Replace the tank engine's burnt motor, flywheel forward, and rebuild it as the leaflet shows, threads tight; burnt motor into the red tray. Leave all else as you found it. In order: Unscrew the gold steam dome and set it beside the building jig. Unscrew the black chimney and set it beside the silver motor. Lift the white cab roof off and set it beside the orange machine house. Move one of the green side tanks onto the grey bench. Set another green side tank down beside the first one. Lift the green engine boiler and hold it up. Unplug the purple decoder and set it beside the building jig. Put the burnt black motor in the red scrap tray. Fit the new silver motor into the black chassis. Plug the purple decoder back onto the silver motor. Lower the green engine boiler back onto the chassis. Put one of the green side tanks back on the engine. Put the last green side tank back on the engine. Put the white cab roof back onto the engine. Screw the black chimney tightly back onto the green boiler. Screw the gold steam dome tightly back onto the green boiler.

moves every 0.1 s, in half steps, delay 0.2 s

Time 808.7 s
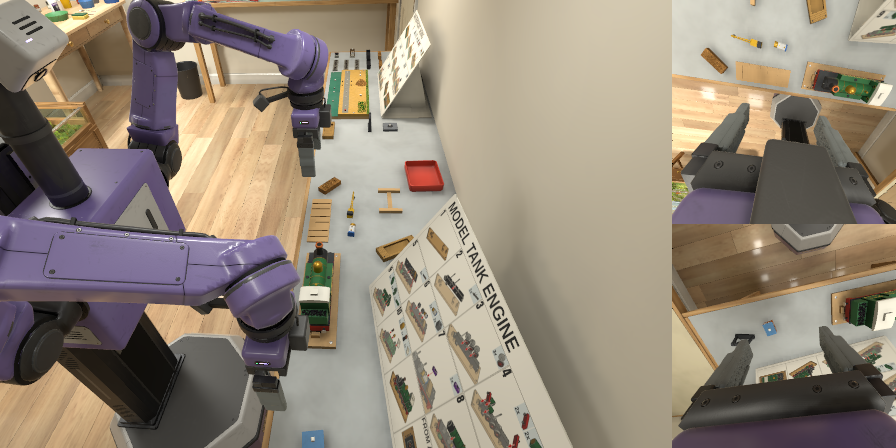C543 R476634314500600500508500600094e396556302 L484616423500600501492501400094e408555459

hold
B505500500
B518500500
B534500500
B546500500
B549500500
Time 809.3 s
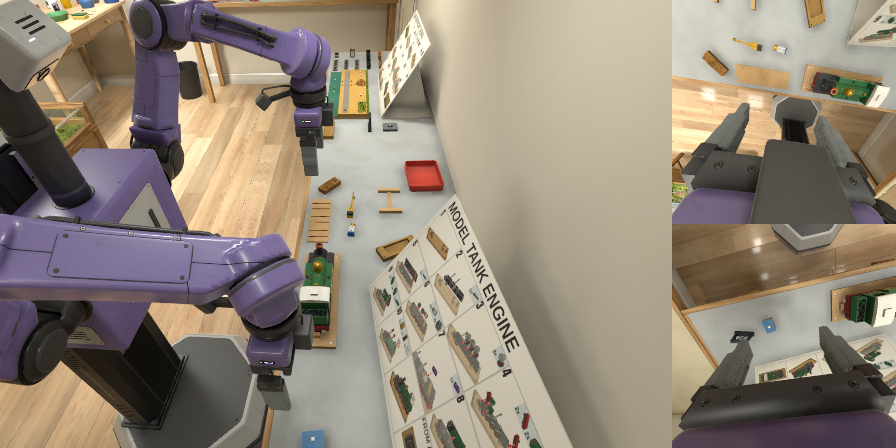C543 R482633314501600500508500600094e403556301 L489615422501600501492501400094e415555459

B543500500
B530500500
hold
hold
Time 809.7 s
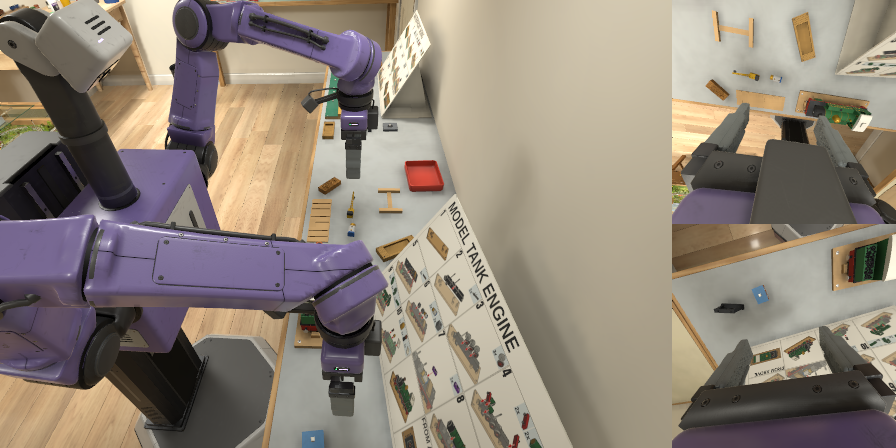C543 R500635312499600500508500600094e418556300 L508617421499600501492501400094e430556458

hold
hold
hold
hold
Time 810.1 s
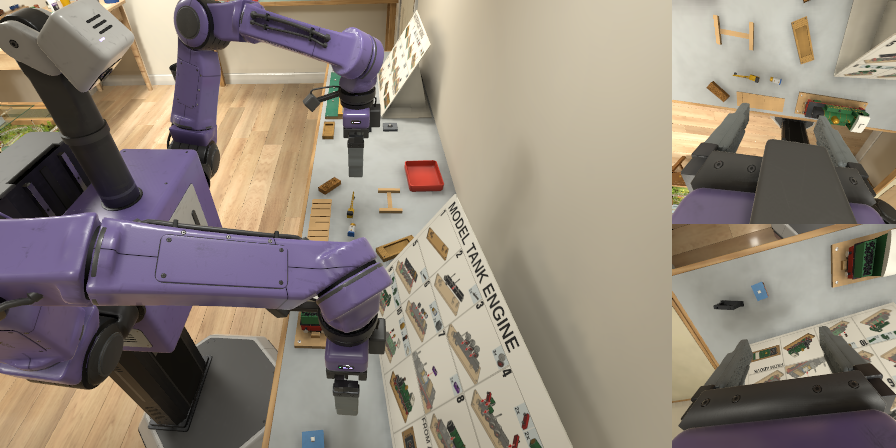C543 R500633312500600500508500600094e421556300 L508616421500600501492501400094e433555457

hold
hold
hold
hold
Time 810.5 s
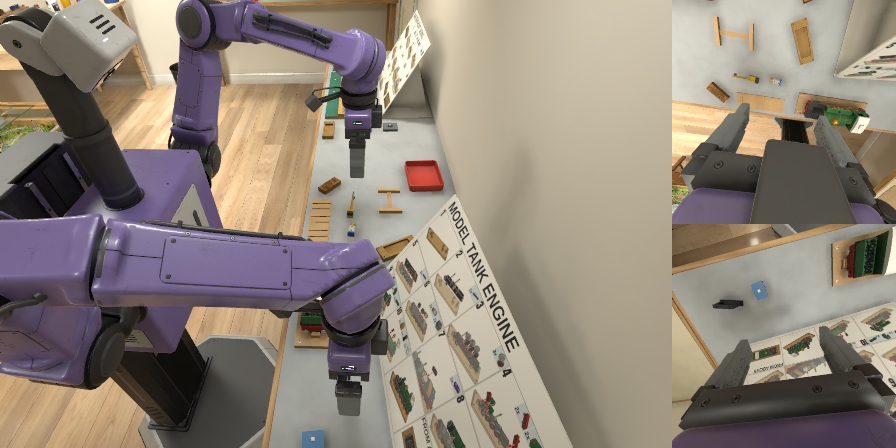C543 R501634312500600500508500600094e421556300 L508616421500600501492501400094e433555457

hold
hold
hold
Re504488500 Le502488501
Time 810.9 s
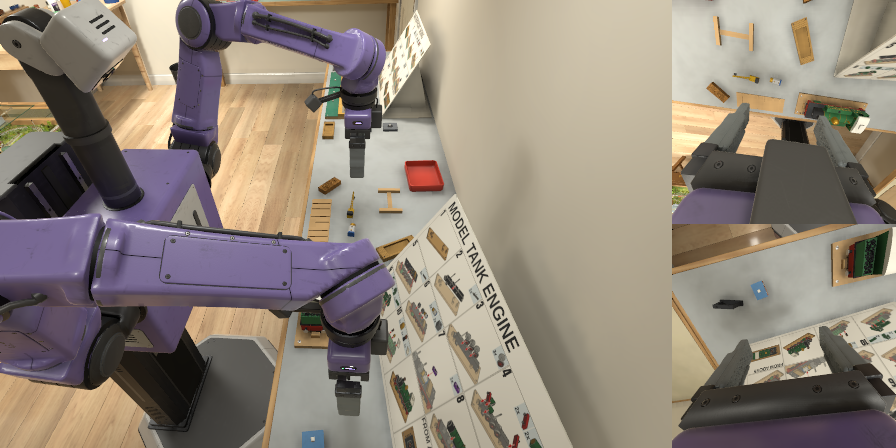C543 R501634312500600500508500600094e421556300 L508616421500600501492501400094e433555457

R500502500e507480499 L500502500e503480502
Re510474499 Le505472503
Re511470497 Le506470506
Re514466496 Le507466504
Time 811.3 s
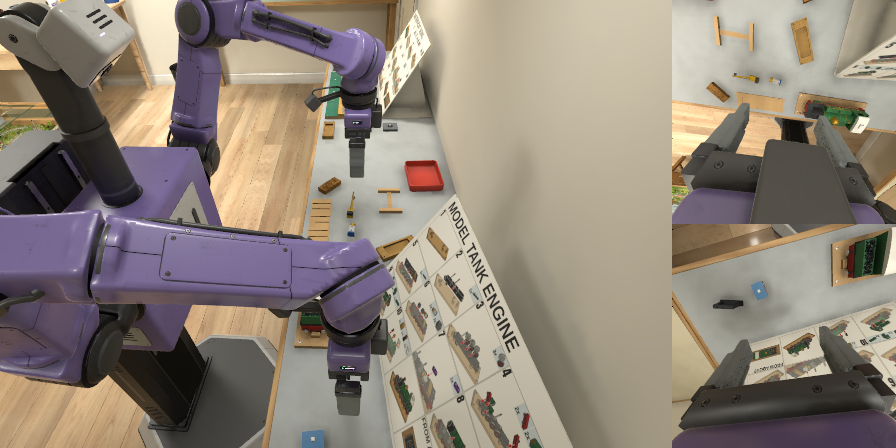C543 R501634312500600500508500600094e422554300 L508616421500600501492501400094e433554458

Re515462497 Le509460505
Re517458498 Le510456503
Re520456498 Le511454504
Re522456498 Le512452502
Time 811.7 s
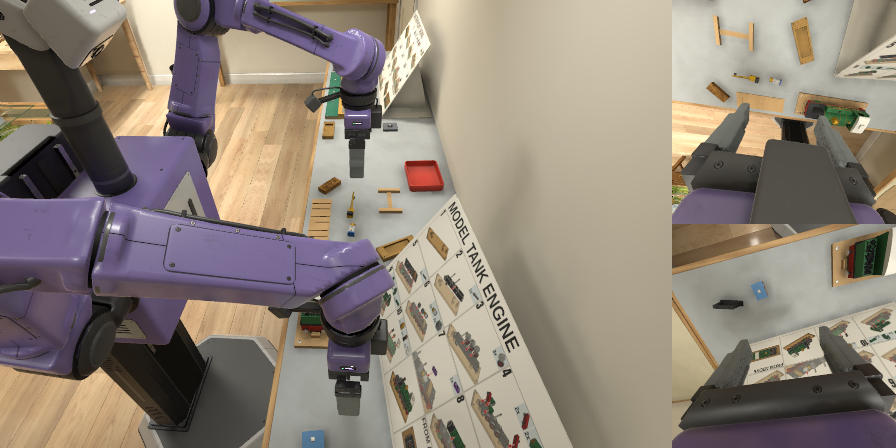C543 R501634312500600500508500600094e424549299 L508616421500600501492501400094e434548458

Re522456498 Le514452503
Re523456499 Le515452502
Re523456499 Le515452502
Re525456500 Le516452500
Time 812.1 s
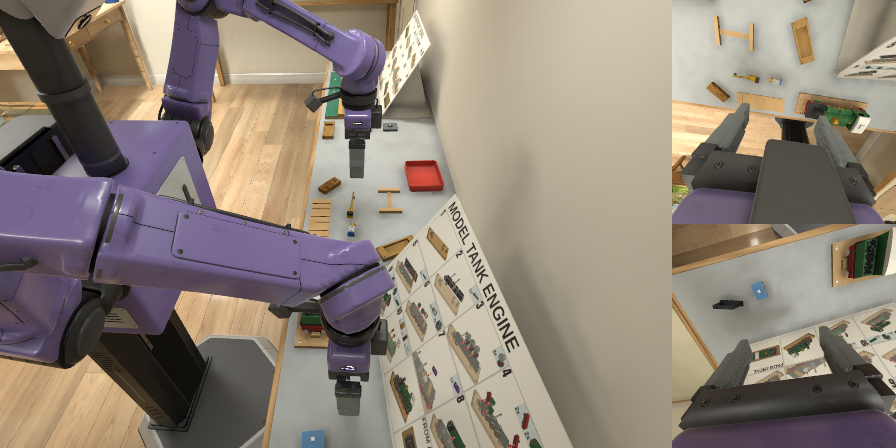C543 R501634312500600500508500600094e427541299 L508616421500600501492501400094e436540459

Re525458500 Le517454498
Re525462500 Le517458498
Re522466501 Le515462497
R500498500e518470501 L500498500e513468498
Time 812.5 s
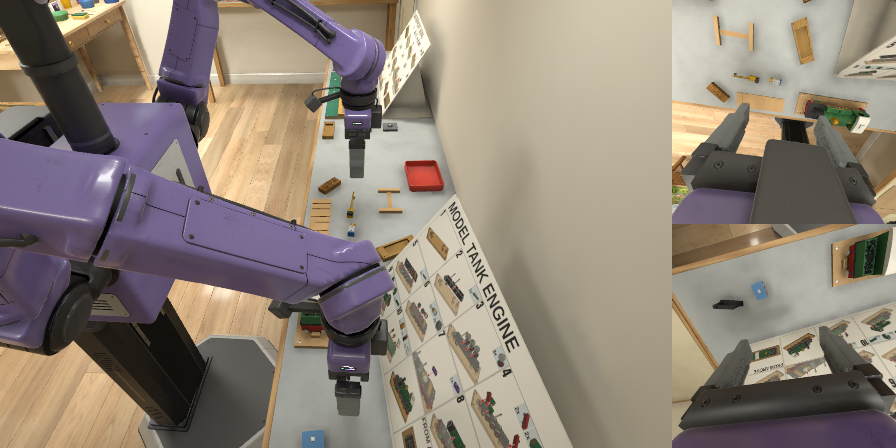C543 R501634312500600500508500600094e431534299 L508616421500600501492501400094e439532459

Re515476502 Le510474499
Re512482500 Le509480500
L500498500
R500498500
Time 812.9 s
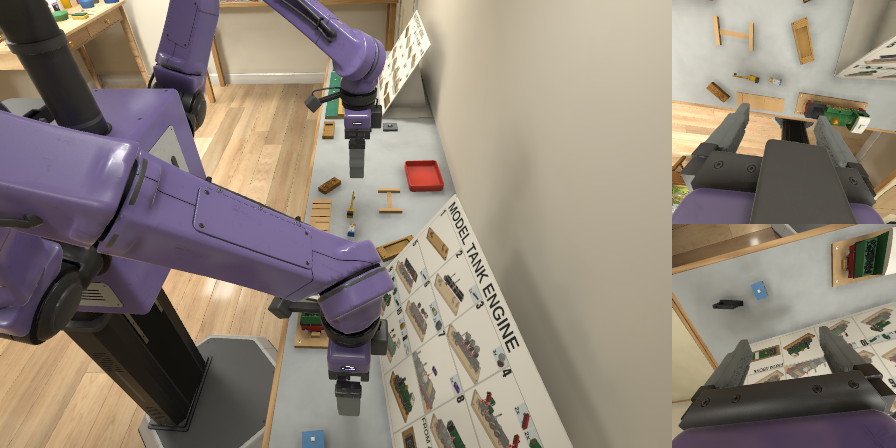C543 R501634312500600500508500600094e435529299 L508616421500600501492501400094e442526458

hold
hold
R494500522500508500460 L496504502500520500460
R487502550500518500460 L492510507500544500460
R479504589500534500460 L486522513500580500460
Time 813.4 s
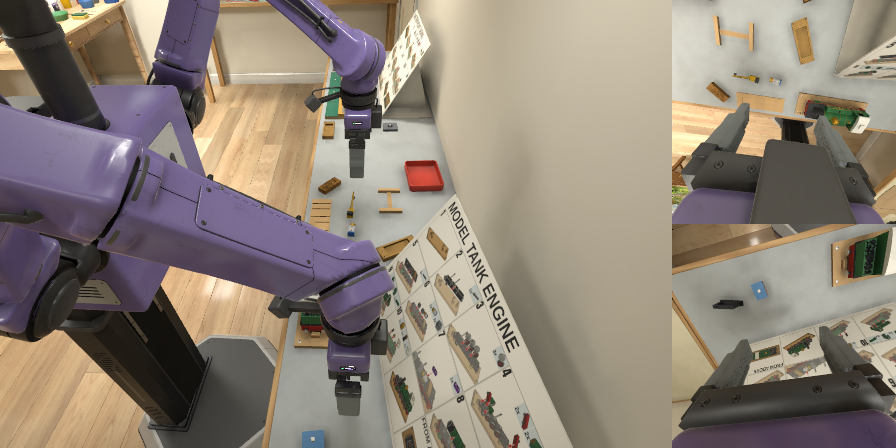C543 R501634312500600500508500600094e436527299 L508616421500600501491501400094e442525458

R473506620500544500475 L483530518500606500479
R467508642500552500500 L481534521500624500500e521542581
R465510650500556500500 L479536520500632500500e520550585
R464510652500558500500 L477536519500636500500e518558586
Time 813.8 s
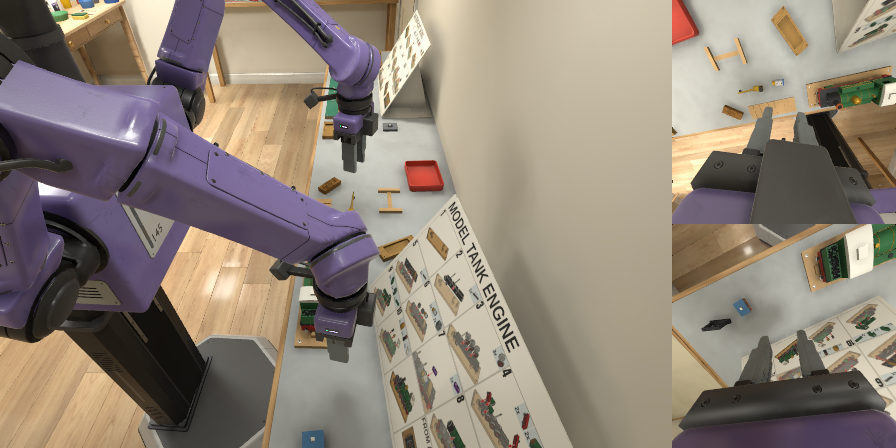C543 R497635331500600500531500595037e436525314 L506621423500600501439501421033e445530468

R463512654502558501500e494504591 L478538518498638499500
R463512654502558501500e505512565 L477536519498638499500
R464514652503558499500e515516546 L477536519500638500500
R467526638503552499500e527524541 L477536519500636500500
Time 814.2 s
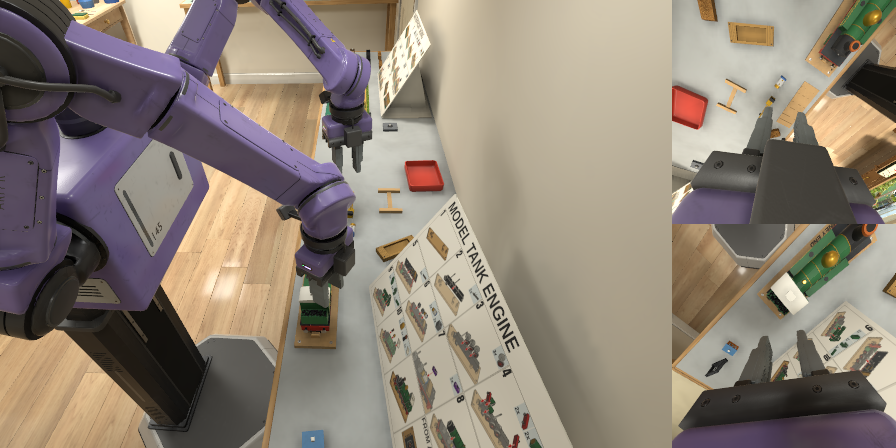C543 R492637353500600499558501582037e435524328 L503626426500600500402500479033e447537479

R471542619503546499500e538532538 L478538518500636500500
R481562581503530499500e550540526 L478538518500638500500
R489574547503518499500e558544512 L479538520498638499500
R497570517e554540498 L479538520498638499500
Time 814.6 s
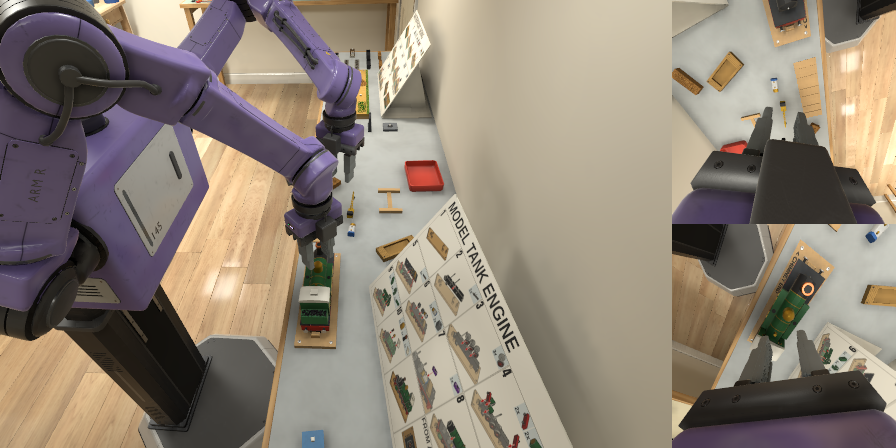C543 R486642376500600499579501561037e439528337 L499633430500600500418500557033e449549490

R500554504e545532494 L479536520501636498500
R500532500e527520493 L478536518501638498500
L476536518501638498500
L477538519500638500500
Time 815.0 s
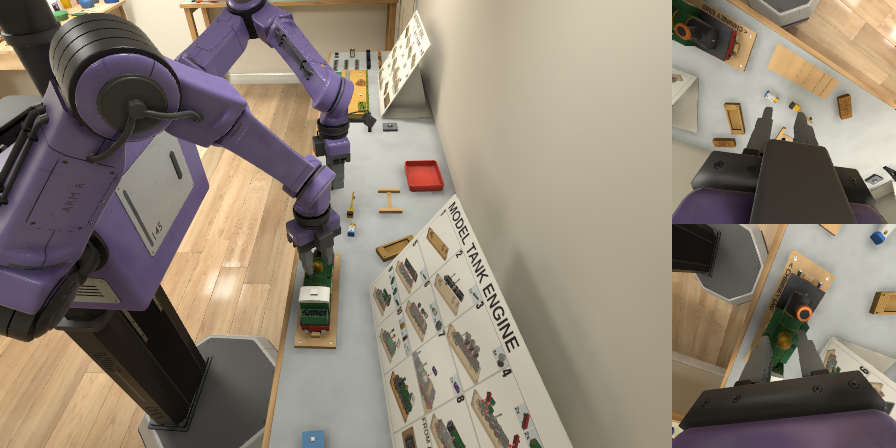C543 R485653380500600500582500557037e448535338 L495639433500600500485500599033e448561498

L477536519498636499500
L479536520500632500500
L480534519500626500500
L483528513500604500500
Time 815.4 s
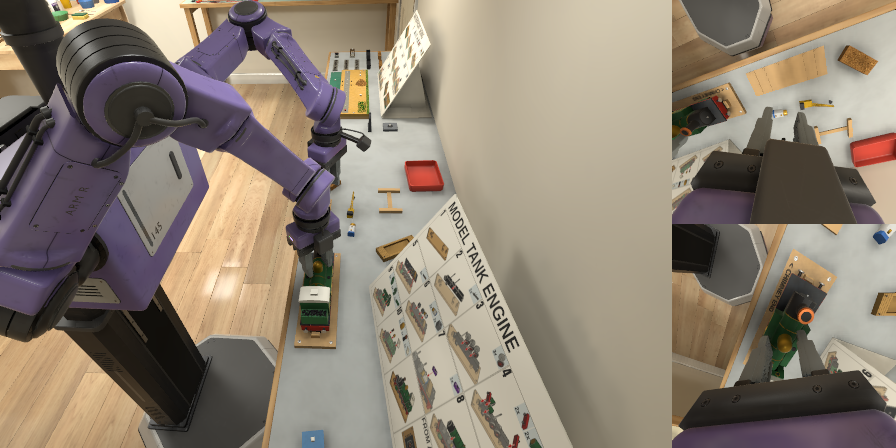C543 R485654380500600500582500557037e449536337 L491646437500600500568500573033e445571504

L488520509500576500500
L493510505500544500500
hold
L499500502500506500500
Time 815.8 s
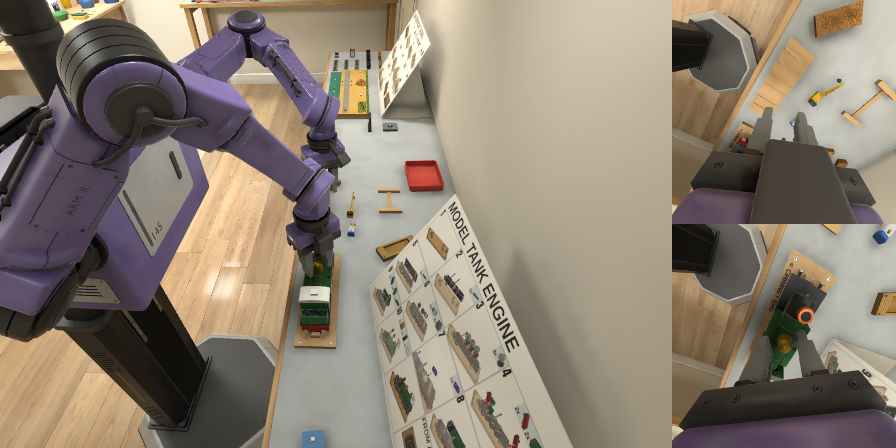C543 R485654380500600500582500557037e449536337 L489650439500600500595500533033e443575506

L500500500
hold
hold
R500500500500500500464
hold
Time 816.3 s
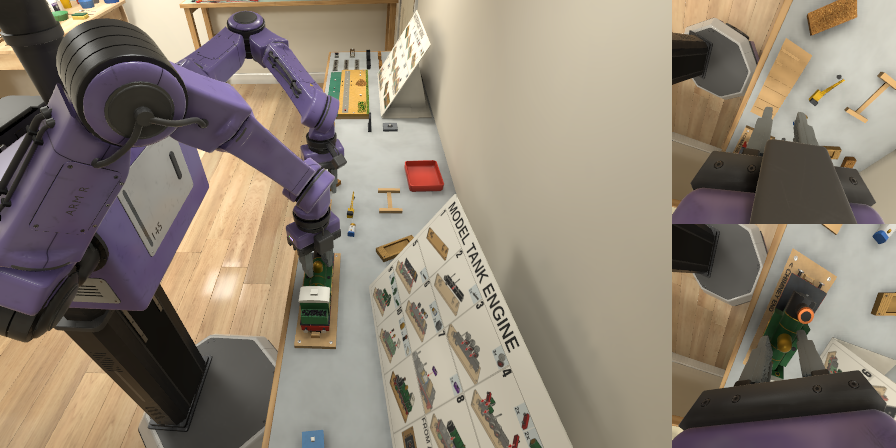C543 R485654380500600500582500557037e449536337 L489650439500600500596500528033e442575506

hold
hold
R500500500500480500500
R500500500499444502500
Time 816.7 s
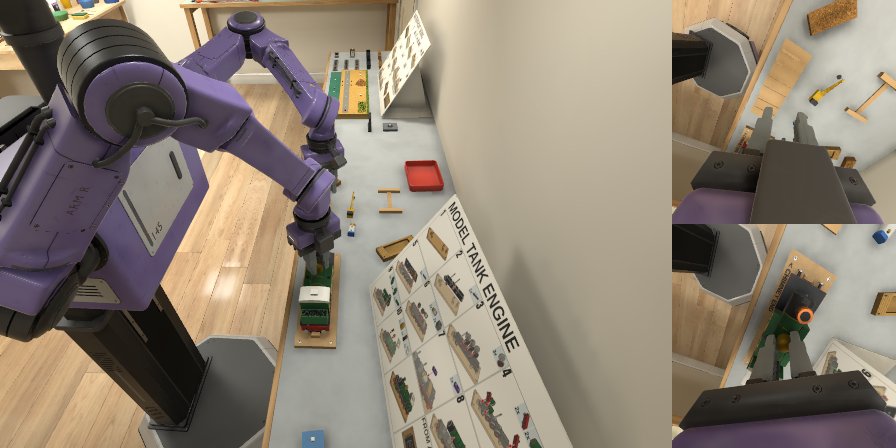C543 R486654380500600500582500557019e449536338 L489650439500600500596500528033e442575506

R500500500499404502500
R500500500499374502500e541524445
R500500500499358502500
R500500500501350503500
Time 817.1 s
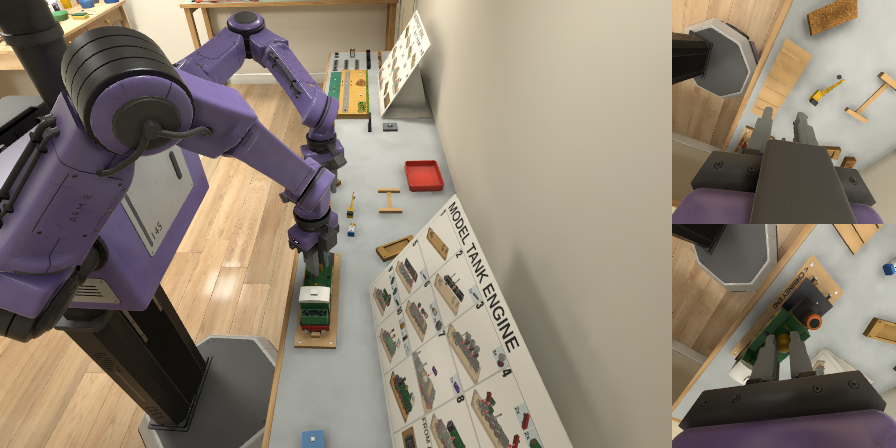C543 R485654380500600500557500582019e451537335 L489650439500600500596500528033e442575506

R502500501502348501500e546544432
R501500503502348501500
R501500503502348501500e541554436
R501500503502348501500
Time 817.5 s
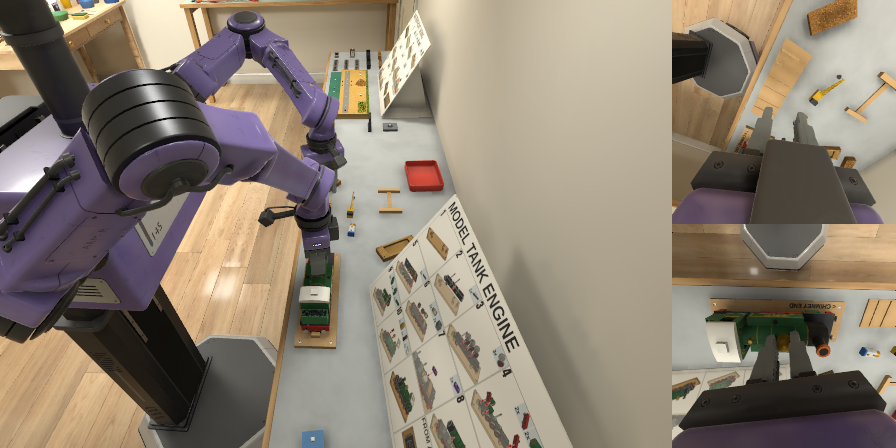C543 R485654380500600499474501596019e459542324 L489650439500600500596500528033e442575506

R501500503502350501500e534560441
R501500503502350501500
R501500503502350501500e528562451
R499500502501348503500
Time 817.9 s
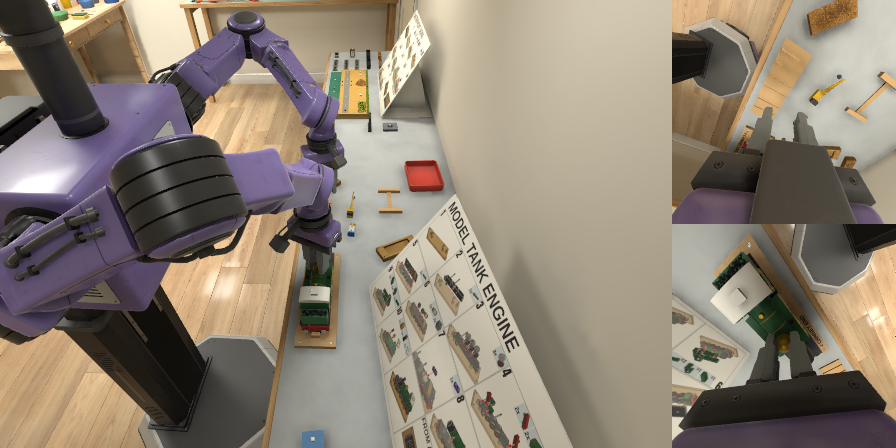C543 R486654380500600499408500540019e465551314 L489650439500600500596500528033e442575506

R499500502501348503500e520562461
R499500502501348503500
R499500502502348501500e514562467
R499500502502348501500
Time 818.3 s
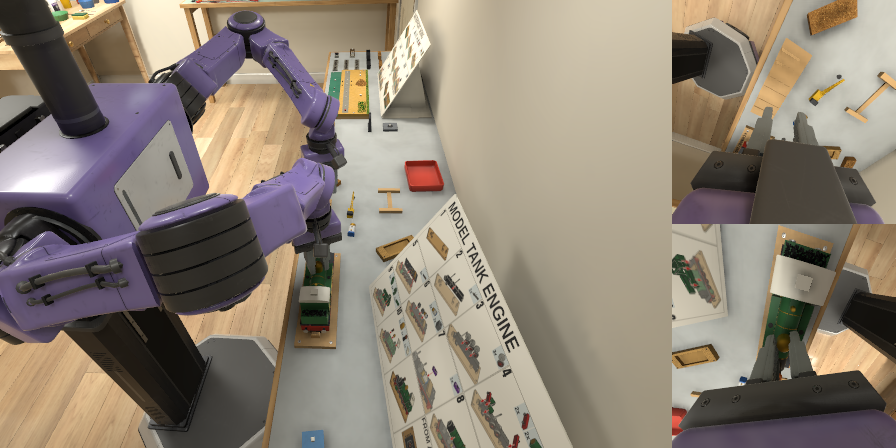C543 R486654380500600499412499453019e469561307 L489650439500600500596500528033e442575506

R499500502502348501500e511558476
R499500502502348501500
R499500502502348501500e507562479
R499500502502348501500
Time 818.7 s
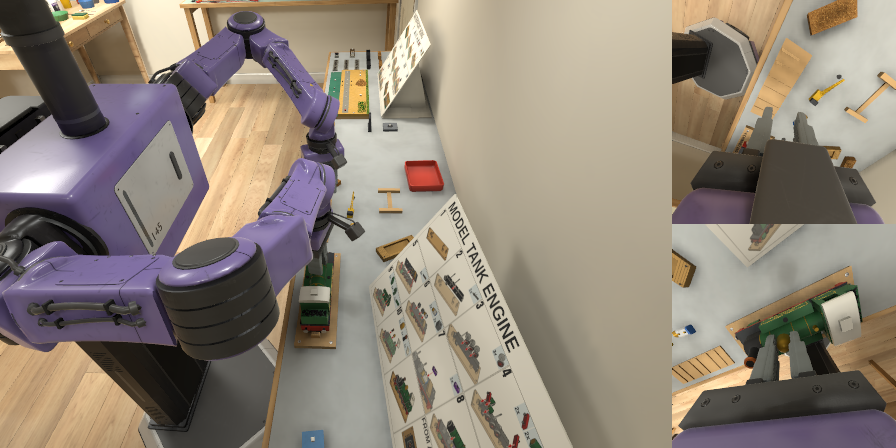C543 R486654380500600499481499402019e471571302 L489650439500600500596500528033e442576506

R499500502501348503500e503556486
R499500502501348503500
R499500502502374501500e500544491
R499500502502422501500
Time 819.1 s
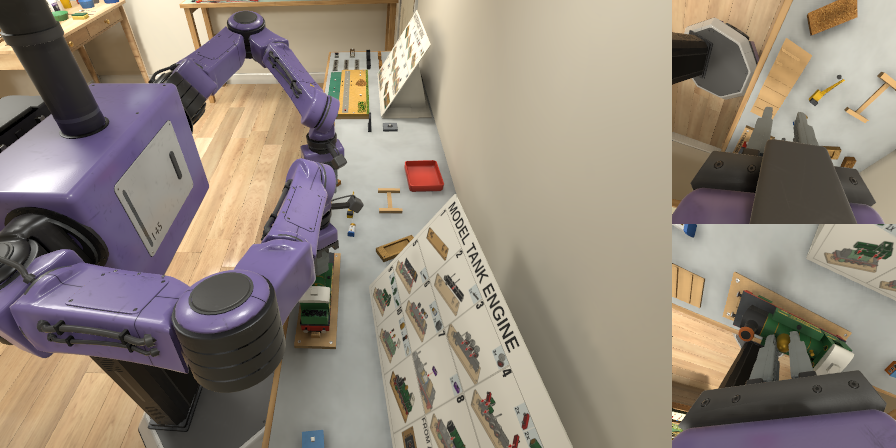C543 R486654380500600499565499424019e472580299 L489650439500600500596500528033e442575506

hold
hold
hold
hold
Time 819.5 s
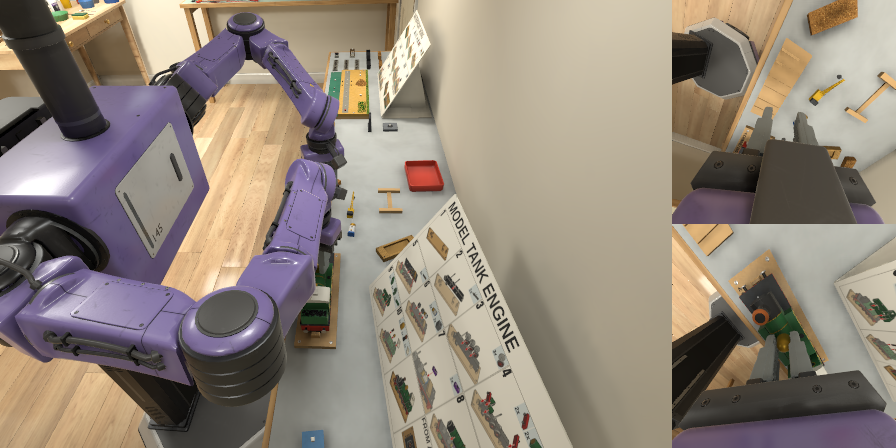C543 R486654380500600499592500460019e472585298 L489650439500600500596500528033e442576506

R500500500500538500514
R500500500500576500510e500476504
R500500500500616500500
R498500499500636500500e498458508
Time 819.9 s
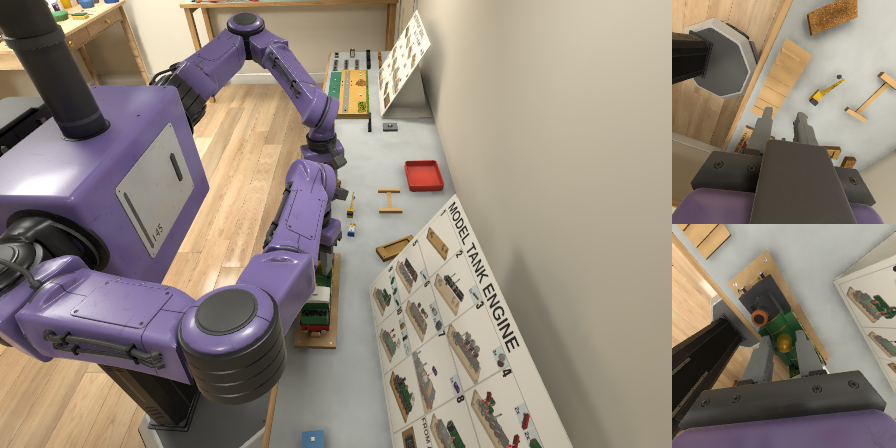C543 R486654380500600499587500451033e472585298 L489650439500600500596500528033e442576506

R500500500500648500500
R500498500500650500500e496454511
R500498500500652500500
R500498500498652499500e494450519
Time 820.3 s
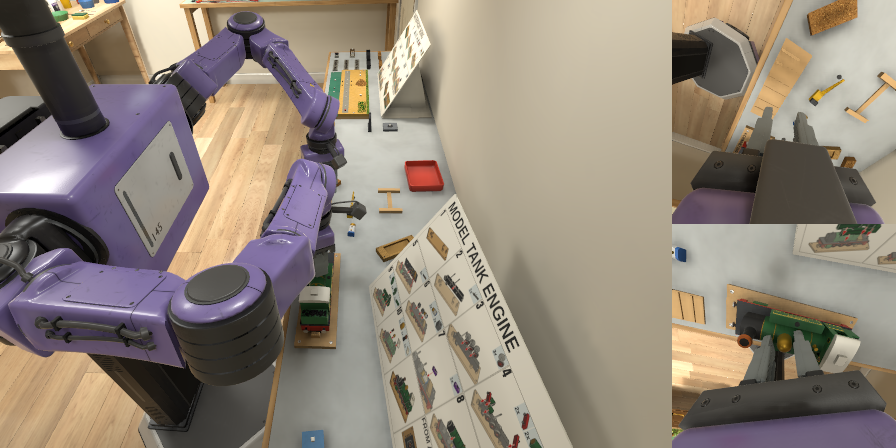C543 R486654380500600500527500404029e472578300 L489650439500600500596500528033e442576506

R500500500498652499500
R500500500498652499500e489446524
R500500500500652500500
R500500500500652500500e483444530
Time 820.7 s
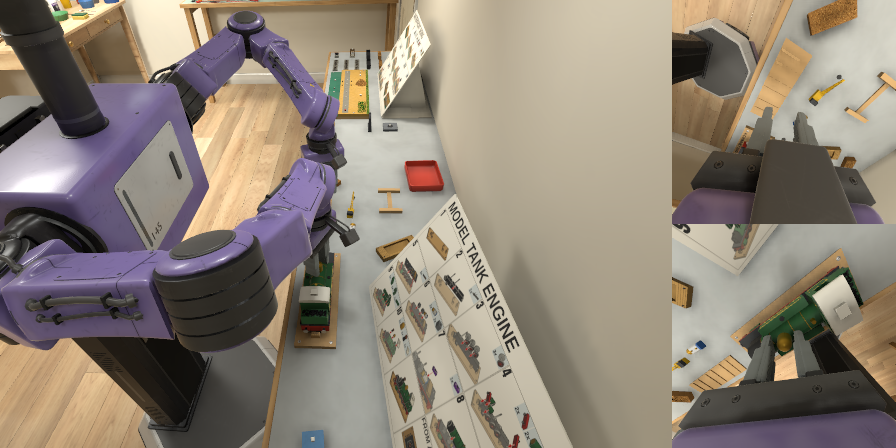C543 R486654380500600500442499419029e471569303 L489650439500600500596500528033e442575506

R500500500500652500500
R500498500498652499500e480444539
R500498500498652499500
R500498500500652500500
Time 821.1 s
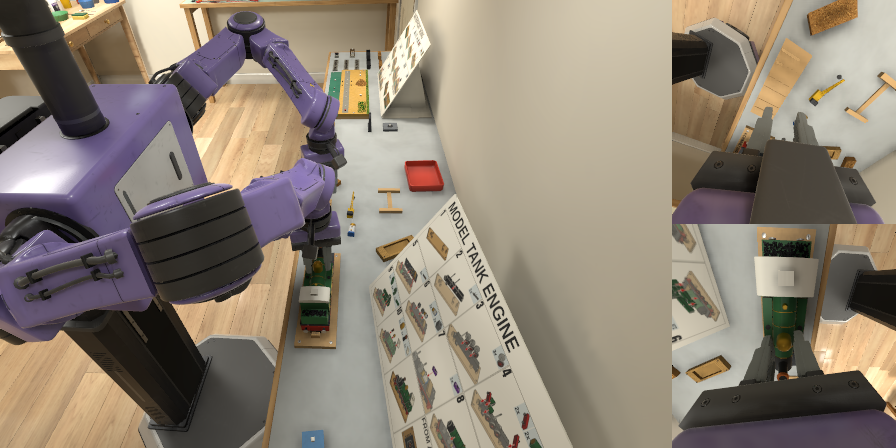C543 R486654380500600500400500495029e468559308 L489650439500600500596500528033e442576506

R501500498500652500500e471446548
R501500498500652500500
R500500500500652500500e465454554
R500498500500652500500
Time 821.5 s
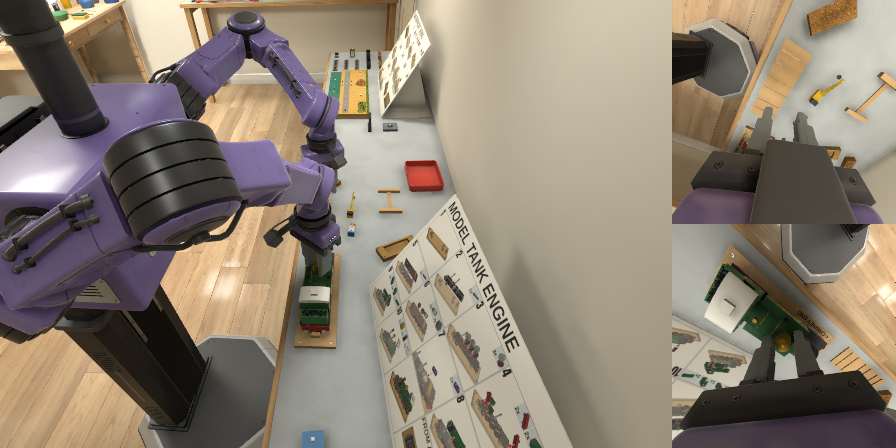C543 R486654380500600500434500575029e464549316 L489650439500600500596500528033e442575506

R500498500500652500500
R500498500498652499500e457462563
R500500500498652499500
R500500500500642500500
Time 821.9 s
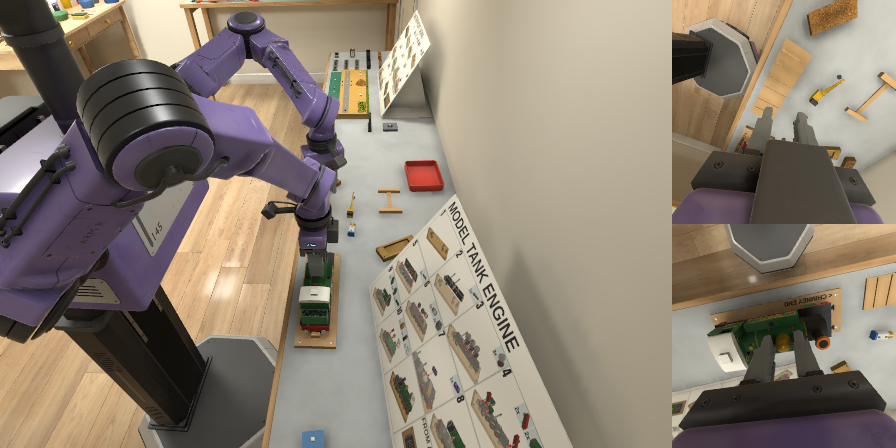C543 R486654380499600500518500598029e457541326 L489650439500600500596500528033e442576506

R501500498500602500500
hold
R500500500500518500500
R500500500
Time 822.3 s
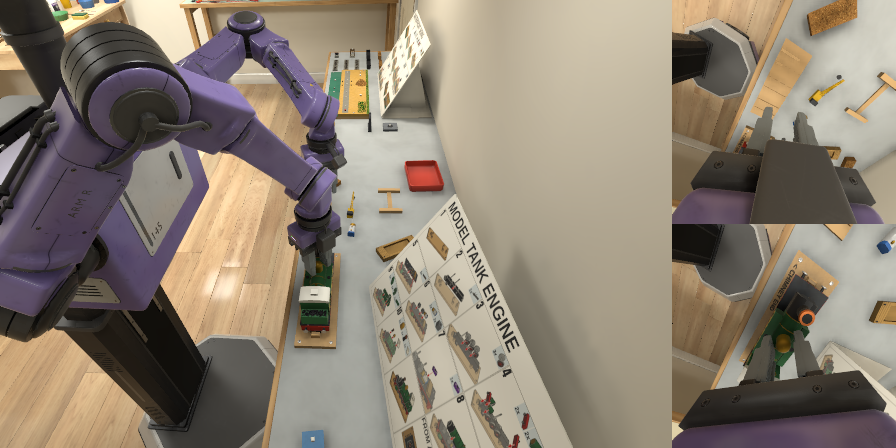C543 R486654380499600500582501558029e450536337 L489650439500600500596500528033e442575506

hold
hold
R498500499500462500471
R498500499500422500500e524512463
R500500500500382500500
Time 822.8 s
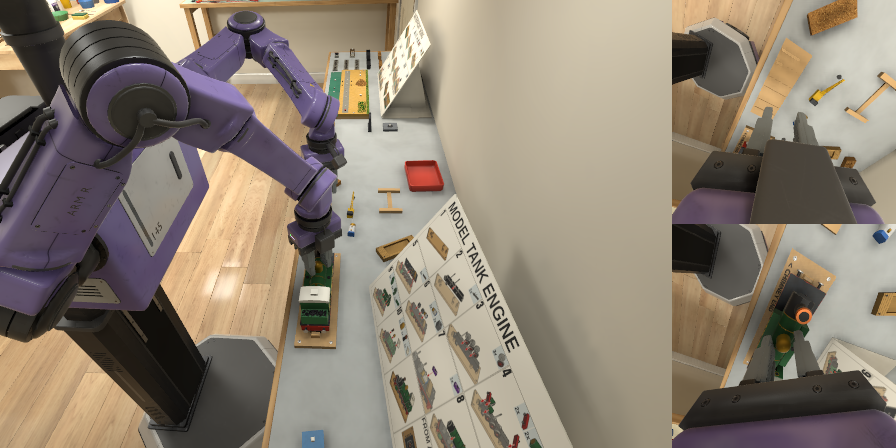C543 R486654380499600500583501556029e450536338 L489650439500600500596500528033e442575506

R500500500502362501500
R502500501502352501500e546534432
R502500501502350501500
R502500501502348501500e546548432
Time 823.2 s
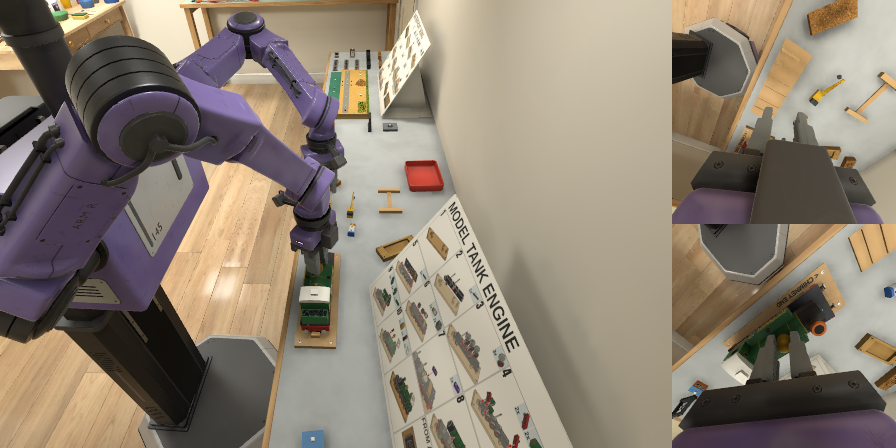C543 R485654380500600499539501592019e454539331 L489650439500600500596500528033e442576506

R502500501502348501500
R501500503502348501500e540556438
R501500503502348501500
R501500503502348501500e532560447
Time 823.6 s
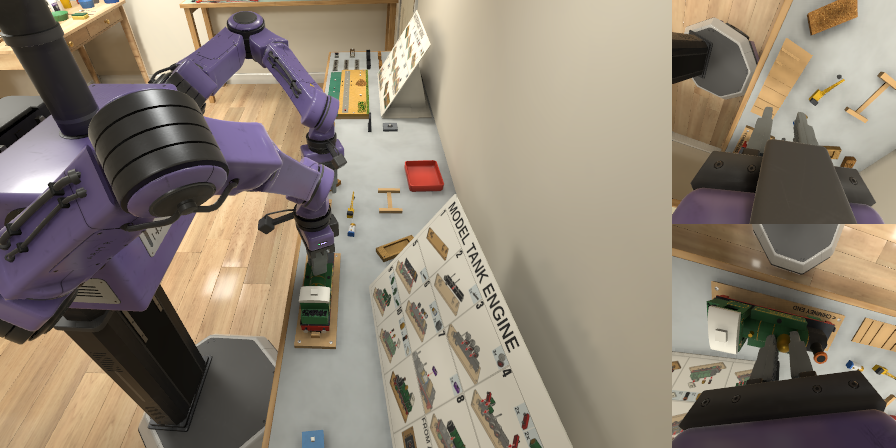C543 R485654379500600499453501588019e461546320 L489650439500600500596500528033e442576506

R501500503502348501500
R501500503502350501500e524564454
R501500503502350501500
R498500503502348501500e519564463
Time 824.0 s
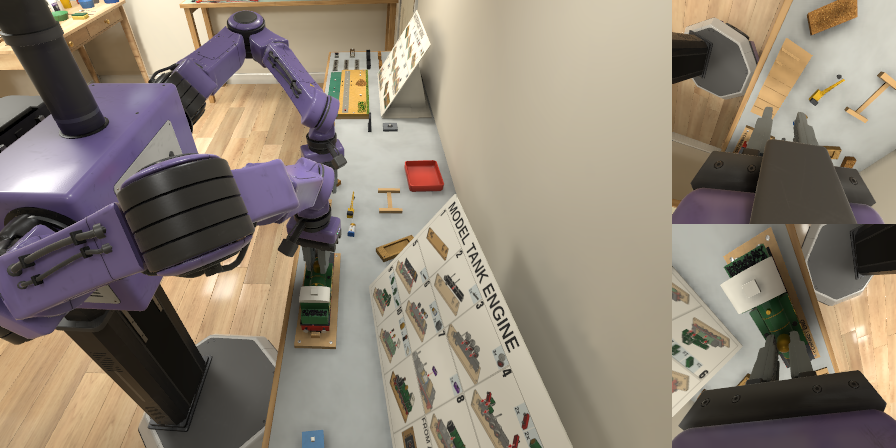C543 R486654379500600499402500518019e467555311 L489650439500600500596500528033e442575506

R498500503501348503500
R498500503501348503500e514562471
R499500502501348503500
R499500502501348503500e509560475
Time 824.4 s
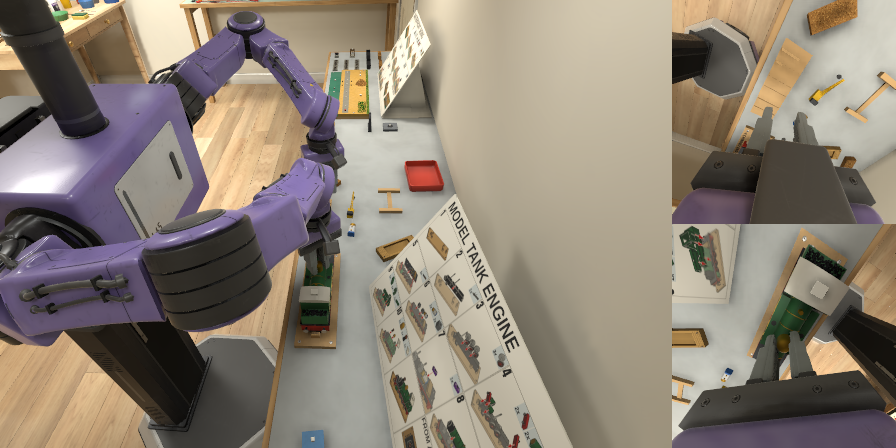C543 R486654380500600499424500435019e470565305 L489650439500600500596500528033e442575506

R497500501502348501500
R497500501502348501500e505556482
R497500501502348501500
R497500501501348503500e502554488
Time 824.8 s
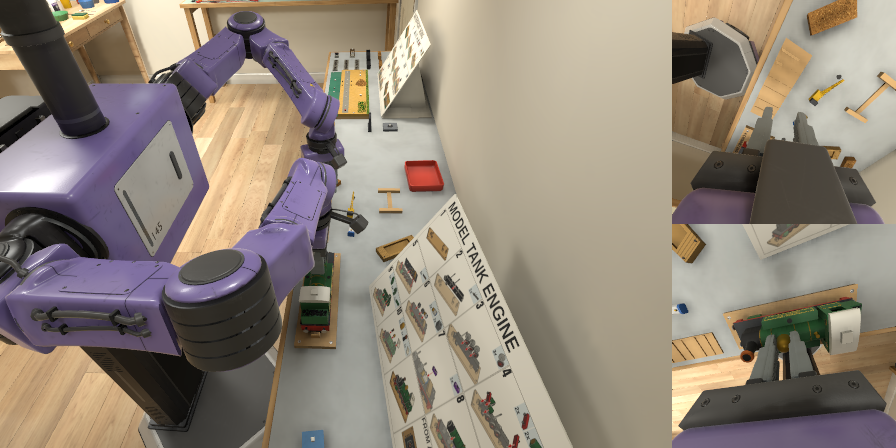C543 R486654380500600499503499400019e472575301 L489650439500600500596500528033e442575506

R497500501501356503500
R498500499502396501500
hold
hold
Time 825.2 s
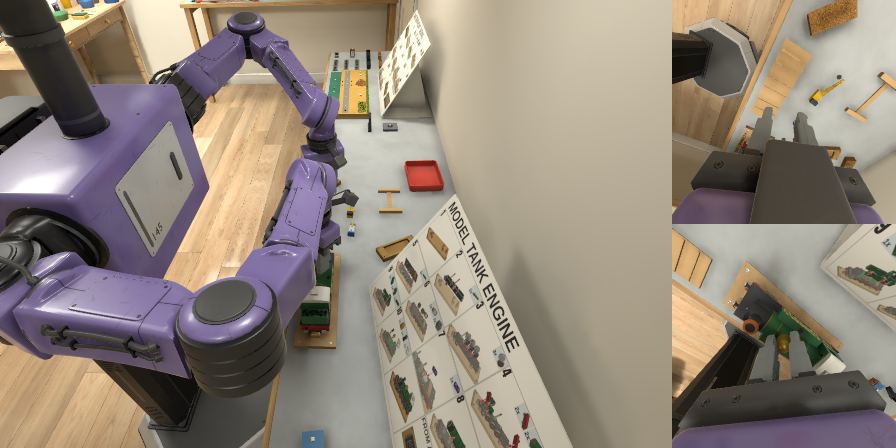C543 R486654380500600499580499440019e472583299 L489650439500600500596500528033e442576506

hold
hold
R498500499499536502515e501494503
R498500499499576502510
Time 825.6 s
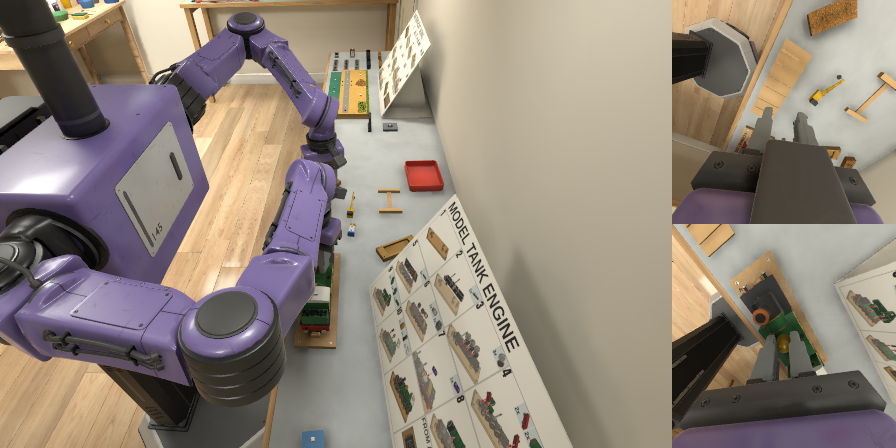C543 R486654380500600500592500460019e472585298 L489650439500600500596500528033e442576506

R498500499499616502500e500466512
R500500500500638500500
R500500500498648499500e498452512
R500498500498652499500
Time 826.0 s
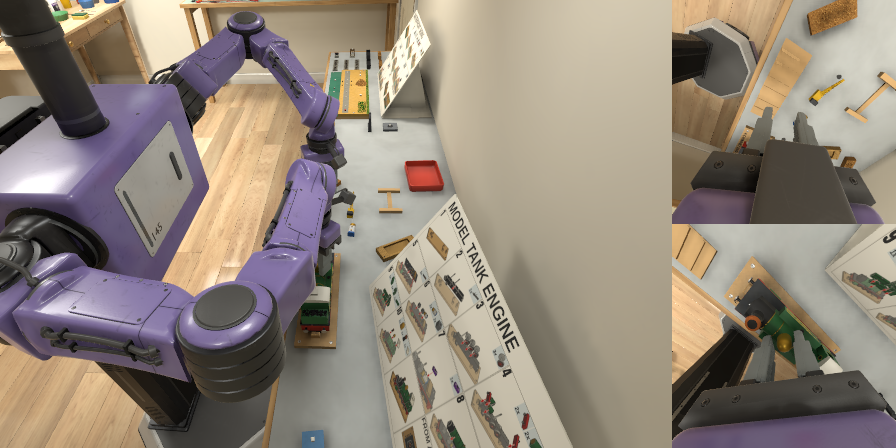C543 R485654380499600500573500431029e472582299 L489650439500600500596500528033e442576506

R500498500498652499500e496452516
R500500500500652500500
R500500500500652500500
R500500500500652500500e489444524
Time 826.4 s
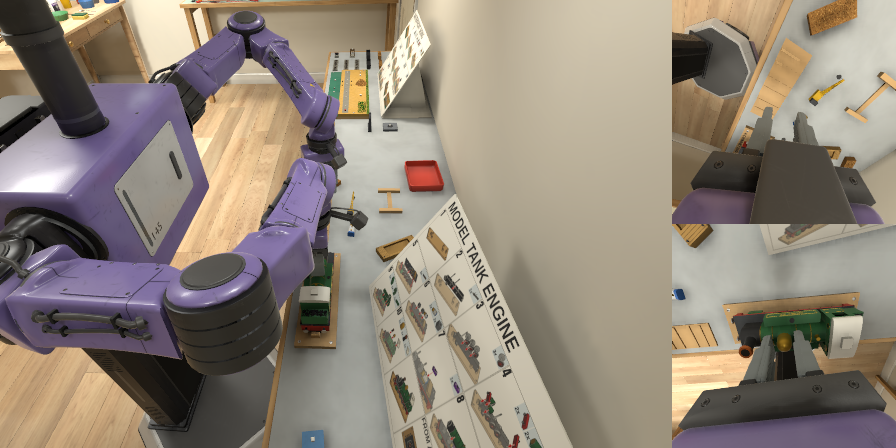C543 R485654380500600499493499400029e471574301 L489650439500600500596500528033e442575506

R500498500498652499500
R500498500498652499500e485446531
R500498500498652499500
R500500500500652500500e480446535
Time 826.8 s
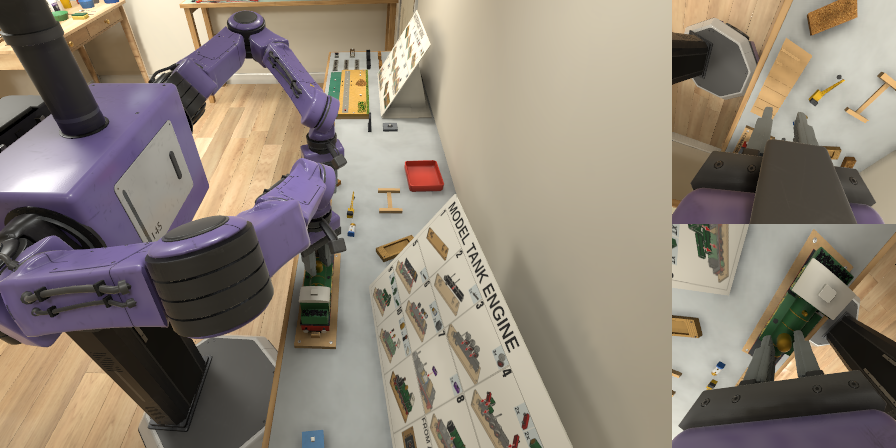C543 R485654380499600500418499443029e470564305 L489650439500600500596500528033e442575506

R501500498500652500500
R501500498500652500500e473446542
R500500500500652500500
R500498500500652500500e469448551
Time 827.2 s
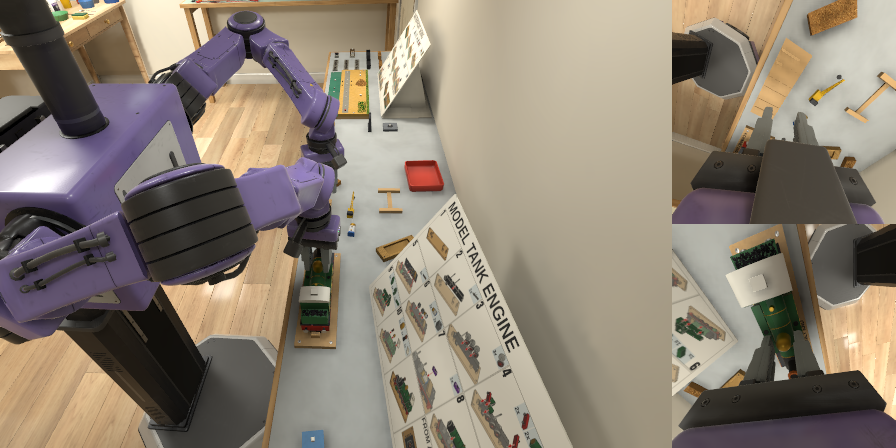C543 R486654380500600500404500529029e466554311 L489650439500600500596500528033e442575506

R500498500498652499500
R500498500500652500500e463454557
R500500500500652500500
R500500500500650500500
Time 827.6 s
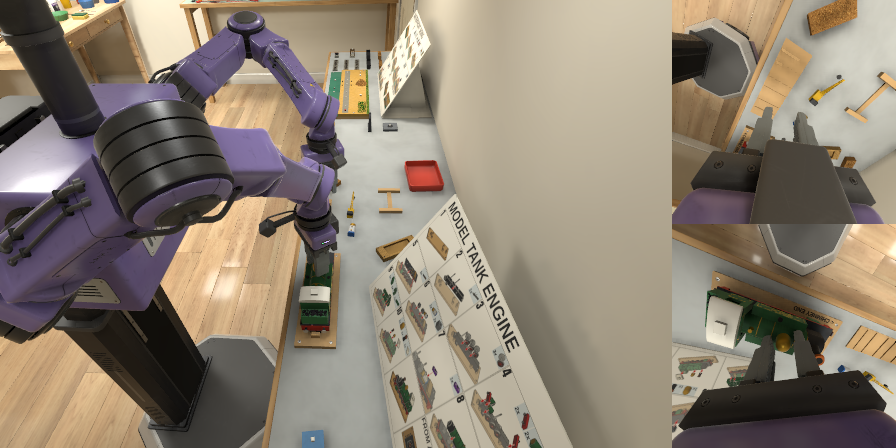C543 R486654380500600500463500593029e461545320 L489650439500600500596500528033e442575506

R500500500498650499500e457468563
R500498500498642499500
R500498500500602500500
R501500498500554500500
